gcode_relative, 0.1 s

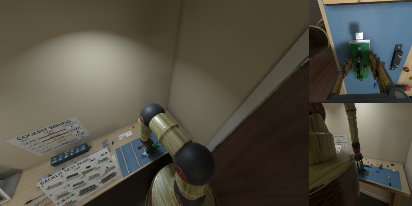R 422 18 881, 2 -16 -99, 100 7 1, 55. Base. Camera 49 158 1912, 64 -30 -71, -43 -90 0

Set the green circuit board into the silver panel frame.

G91 G1 X0.0 Y0.0 Z0.0 A0.0 B0.0 C0.0 S47.2
